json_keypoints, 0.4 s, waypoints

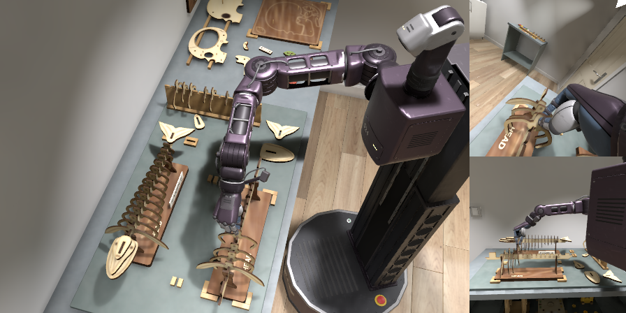R 521 134 209, -11 17 -98, 52 85 8, 0, tips 14 33 104, 15 44 106, 5 38 52, -8 36 47, -18 35 42. Base. Camera 637 659 1289, -12 -57 -81, -98 21 0
{"arm": {"points": [533.9, 114.5, 326.2, 515.3, 125.9, 207.8, 525.7, 142.9, 209.5], "thumb": [13.7, 32.6, 104.2], "index": [14.7, 44.3, 105.8], "middle": [5.4, 37.9, 52.3], "ring": [-8.5, 36.2, 46.6], "little": [-18.3, 34.9, 42.5]}, "base": [0.0, 0.0, 0.000]}

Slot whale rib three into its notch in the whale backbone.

{"arm": {"points": [534.3, 114.9, 324.4, 516.3, 126.6, 206.0, 526.8, 143.5, 207.7], "thumb": [15.7, 43.3, 100.6], "index": [15.9, 33.9, 101.9], "middle": [5.4, 37.9, 52.2], "ring": [-8.6, 36.4, 46.3], "little": [-18.0, 34.9, 42.5]}, "base": [0.0, 0.2, 0.000]}
